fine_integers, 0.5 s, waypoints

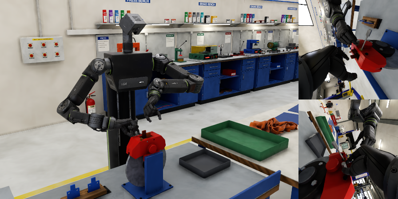R 525 -166 1028, 55 49 -68, -13 85 50, 6, tips 12 25 104, 13 52 106, 5 36 63, -8 34 56, -18 32 50. L 530 -67 1092, 70 10 -71, -15 99 -1, 31, tips 13 -10 104, 13 -69 105, 6 -36 62, -9 -34 55, -18 -33 50. Base. Camera 1657 -660 1526, -87 43 -25, 45 89 -2
52533,-16625,102835,367,24386,7208,626,1238,2520,10445,1287,5179,10567,516,3634,6272,-845,3386,5596,-1818,3242,4975,53016,-6724,109240,-1857,23496,670,3059,1265,-957,10444,1269,-6909,10545,555,-3642,6229,-861,-3395,5532,-1781,-3312,4991,0,0,0

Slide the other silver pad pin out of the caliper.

52900,-16342,102307,387,24378,7175,24,1492,4661,9578,1769,2723,9494,515,3637,6025,-845,3386,5396,-1759,3293,4868,52993,-6753,109247,-1856,23491,667,3099,1271,-967,10446,1272,-6914,10543,556,-3644,6240,-869,-3403,5488,-1792,-3281,4988,-3,-1,-3
